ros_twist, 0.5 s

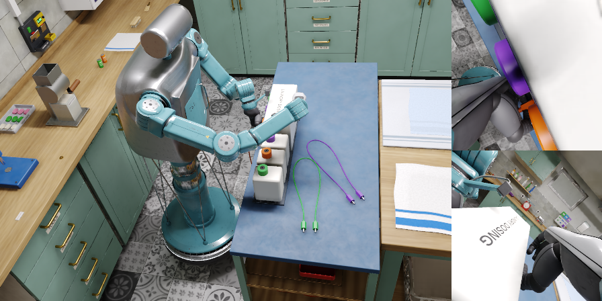R 555 45 1011, 0 34 -94, 0 94 34, 14, tips 17 26 106, 17 67 108, 6 43 74. L 412 -36 925, 37 -84 -41, 5 -42 90, 2, tips 16 -35 105, 19 -59 107, 6 -45 62. Base. Camera 750 -1301 2158, -27 67 -69, 96 23 -15

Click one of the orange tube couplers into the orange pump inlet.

right_twist: {linear: {x: 0.010, y: 0.001, z: 0.012}, angular: {x: 0.00, y: 0.00, z: 0.00}}
right_gripper: {position: 0.021}
right_thumb: {thumb_x: -0.003, thumb_y: -0.010, thumb_z: 0.000}
right_index: {index_x: -0.002, index_y: 0.010, index_z: 0.000}
right_middle: {middle_x: 0.000, middle_y: 0.000, middle_z: 0.000}
left_twist: {linear: {x: 0.003, y: -0.001, z: 0.000}, angular: {x: 0.00, y: 0.00, z: 0.00}}
left_gripper: {position: 0.000}
left_thumb: {thumb_x: -0.010, thumb_y: 0.040, thumb_z: 0.024}
left_index: {index_x: -0.009, index_y: -0.042, index_z: 0.032}
left_middle: {middle_x: 0.000, middle_y: 0.000, middle_z: 0.000}
cmd_vel: {linear: {x: 0.000, y: 0.000}, angular: {z: 0.000}}
